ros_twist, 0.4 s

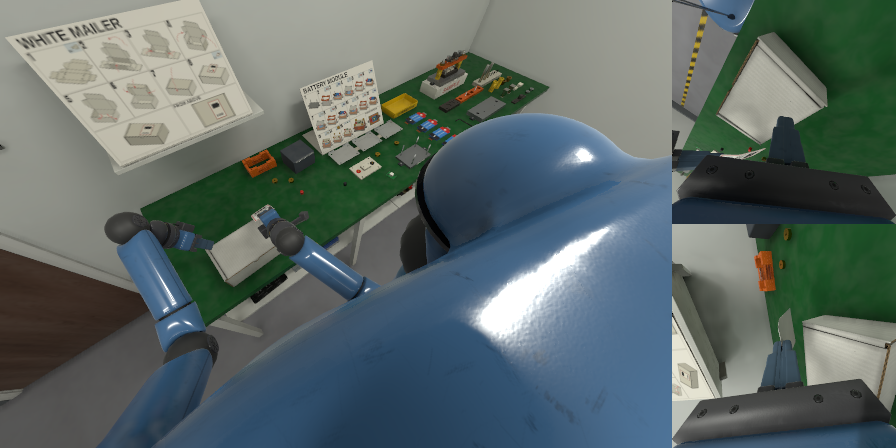R 552 -118 165, 87 -2 -49, -49 -6 -87, 0. L 577 79 153, 2 -38 -92, 84 51 -19, 0. Base. Camera 82 -42 800, 39 -32 -86, -63 -77 0

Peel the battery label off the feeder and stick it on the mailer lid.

right_twist: {linear: {x: -0.102, y: 0.176, z: -0.018}, angular: {x: 0.13, y: -0.35, z: 0.02}}
right_gripper: {position: 0.000}
left_twist: {linear: {x: 0.047, y: -0.041, z: -0.008}, angular: {x: 0.66, y: -0.36, z: -0.77}}
left_gripper: {position: 0.000}
cmd_vel: {linear: {x: 0.000, y: 0.000}, angular: {z: 0.000}}
